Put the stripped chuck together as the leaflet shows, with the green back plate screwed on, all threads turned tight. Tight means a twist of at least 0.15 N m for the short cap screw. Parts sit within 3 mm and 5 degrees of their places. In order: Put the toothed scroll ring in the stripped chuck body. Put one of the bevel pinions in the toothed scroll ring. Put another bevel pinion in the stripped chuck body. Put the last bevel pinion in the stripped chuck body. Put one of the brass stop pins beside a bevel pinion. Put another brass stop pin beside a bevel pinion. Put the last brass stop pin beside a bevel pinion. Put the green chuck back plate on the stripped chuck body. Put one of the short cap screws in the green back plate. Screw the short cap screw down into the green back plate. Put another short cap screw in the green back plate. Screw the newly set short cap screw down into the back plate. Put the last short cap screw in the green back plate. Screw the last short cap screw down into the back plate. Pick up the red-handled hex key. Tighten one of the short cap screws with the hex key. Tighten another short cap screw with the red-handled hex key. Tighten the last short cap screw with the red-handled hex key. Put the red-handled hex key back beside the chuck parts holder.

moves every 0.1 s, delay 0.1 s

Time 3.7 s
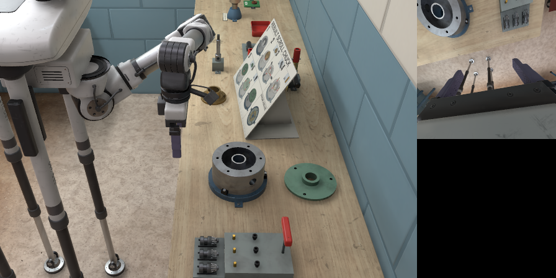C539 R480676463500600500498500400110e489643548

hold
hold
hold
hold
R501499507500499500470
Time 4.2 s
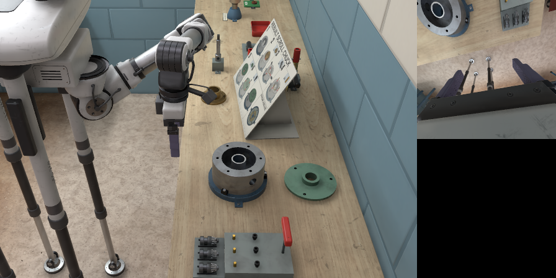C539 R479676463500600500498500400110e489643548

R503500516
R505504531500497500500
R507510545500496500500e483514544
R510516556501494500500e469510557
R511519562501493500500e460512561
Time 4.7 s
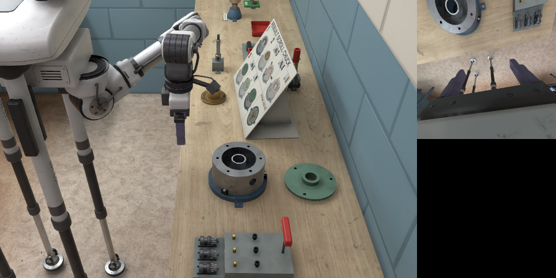C539 R482679478500600499503499400092e485647561

R511521564500493501500e450510559
R511522564500493501500e440503555
R510522564501492500500e440508548
R510522564501492500500e440508539
R511523564501492500500e442511532
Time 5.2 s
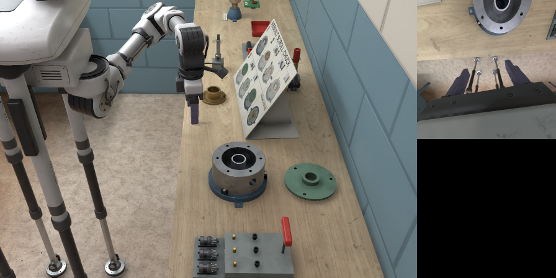C539 R487690512500600499516499401080e458652591

R511523564501492500500e441505525
R510523564500492500500e447510519
R510523564501492500500e456516515
R510524564501492500500
R511524564501492500500
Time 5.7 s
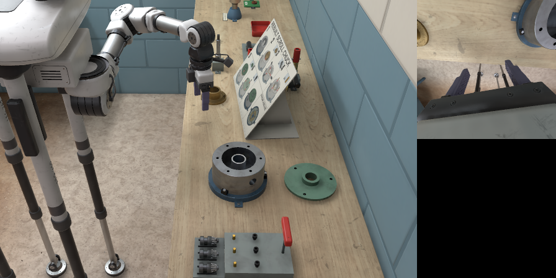C539 R493704549500600499532500405080e425661605

R511524564501492500500
R510525563501492500500
R510525563501492499500
R511525563501492499500
R511525562501492500500
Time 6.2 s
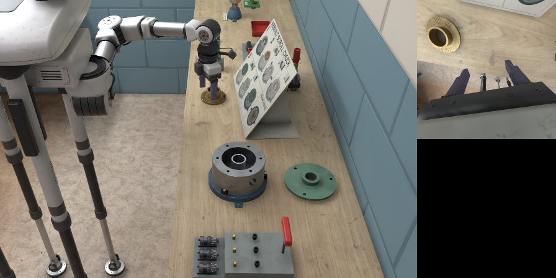C539 R498716579500600500544500410080e414670607

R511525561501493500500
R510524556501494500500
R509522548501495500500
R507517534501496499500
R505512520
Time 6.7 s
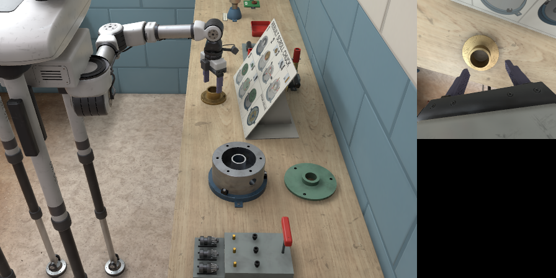C539 R503729610500600500554500416080e413677608

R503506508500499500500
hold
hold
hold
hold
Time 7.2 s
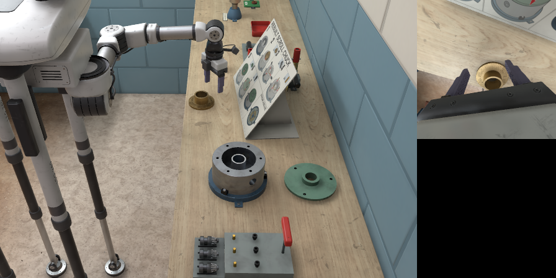C539 R504731612500600500555500417080e414678608

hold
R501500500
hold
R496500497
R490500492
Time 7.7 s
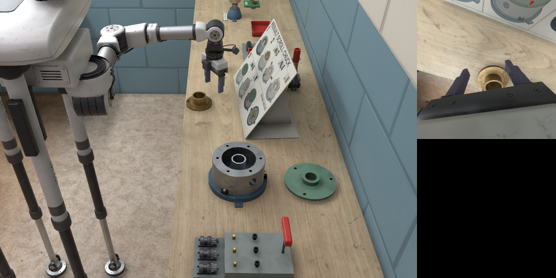C539 R503731611500600500555500417080e414678608

R480500485
R470500478
R470500478
R478500483
R488500490
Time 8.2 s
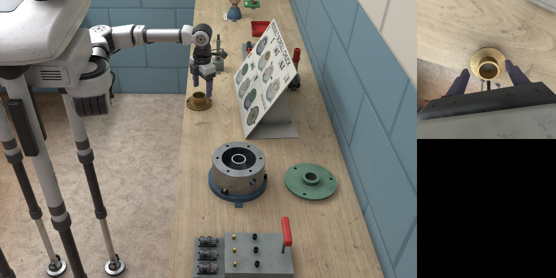C539 R492731603500600500555500417080e403678607

R495500496
hold
hold
R500501500
R500507500
R500513500
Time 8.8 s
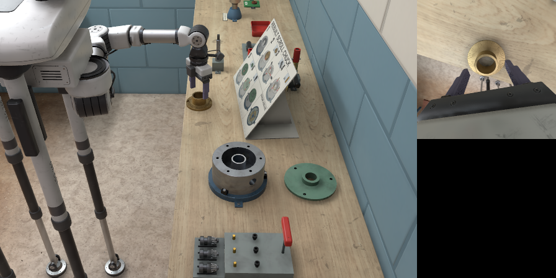C539 R490731601500600500555500417080e400679607

R500515501
R500514500
R500509500
hold
hold
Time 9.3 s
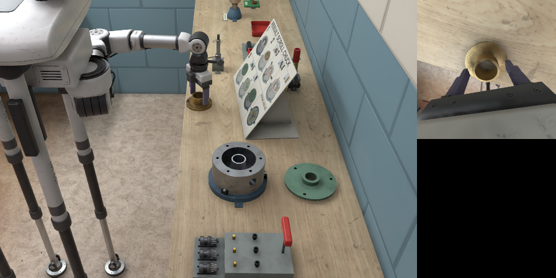C539 R490737601500600500555500417080e400682607

R500500500500500500460
hold
hold
hold
hold
hold
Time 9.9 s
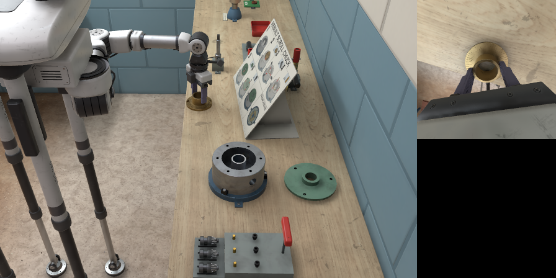C539 R490737601500600500555500417056e400682607

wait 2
R500493500
R501484498
R503471491500502500500
R506461481500504500500
R510462468500505499500
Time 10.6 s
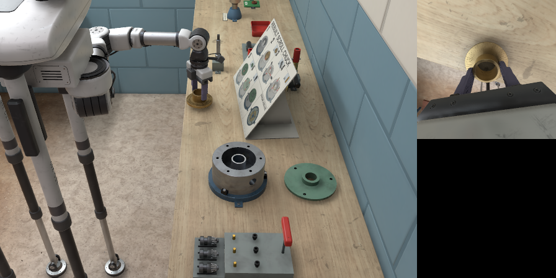C539 R490732599500600499554500416056e401679607

R513470458500506500500
R515478452500507500500
R516482449500507500500
R516485448500507500500
R516488448500507500500
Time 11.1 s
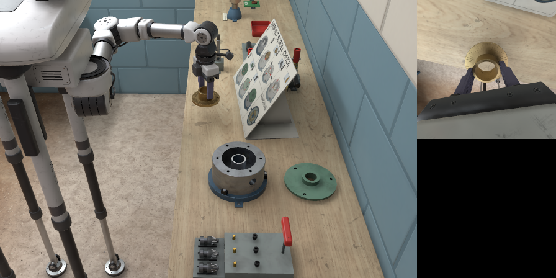C539 R497717578500600500544500410056e412670607

R516489449500507499500
R516490448500507499500
R516491448500507500500
R516492447500508500500
R517493447500508500500
